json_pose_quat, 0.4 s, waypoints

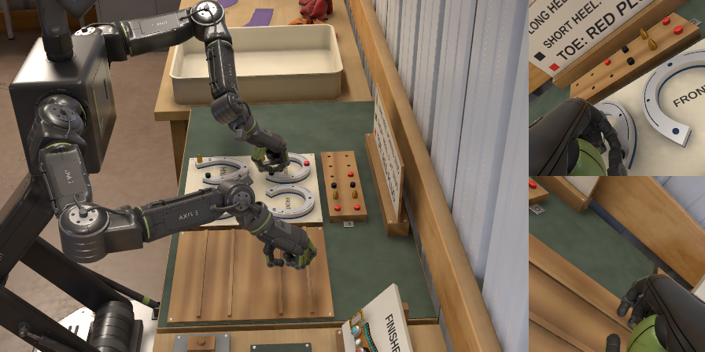R 526 -391 50, 1 -1 -100, 100 0 1, 13, tips 18 27 106, 18 67 108, 6 44 74, -10 40 66, -21 39 59. L 500 33 18, 1 -2 -100, -99 -13 0, 0, tips 17 -40 104, 20 -50 105, 7 -43 72, -10 -41 64, -21 -40 57. Base. Camera 483 -1626 1076, 0 84 -54, 100 -2 -4
{"right": {"position": [0.526, -0.391, 0.050], "rotation": [0.008, 0.709, 0.706, 0.000], "gripper": 0.013, "thumb": [0.018, 0.027, 0.106], "index": [0.018, 0.067, 0.108], "middle": [0.006, 0.044, 0.074], "ring": [-0.010, 0.040, 0.066], "little": [-0.021, 0.039, 0.059]}, "left": {"position": [0.500, 0.033, 0.018], "rotation": [0.004, 0.751, -0.660, 0.007], "gripper": 0.000, "thumb": [0.017, -0.040, 0.104], "index": [0.020, -0.050, 0.105], "middle": [0.007, -0.043, 0.072], "ring": [-0.010, -0.041, 0.064], "little": [-0.021, -0.040, 0.057]}, "base": [0.000, 0.000, 0.000]}

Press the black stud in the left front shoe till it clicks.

{"right": {"position": [0.527, -0.392, 0.049], "rotation": [0.006, 0.711, 0.703, -0.002], "index": [0.018, 0.066, 0.108], "middle": [0.006, 0.043, 0.074], "little": [-0.021, 0.039, 0.060]}, "left": {"rotation": [0.006, 0.752, -0.659, -0.002], "gripper": 0.001, "thumb": [0.022, -0.065, 0.086], "index": [0.025, -0.027, 0.088], "middle": [0.007, -0.043, 0.067], "ring": [-0.010, -0.041, 0.059], "little": [-0.021, -0.040, 0.054]}, "base": [0.000, -0.001, -0.001]}
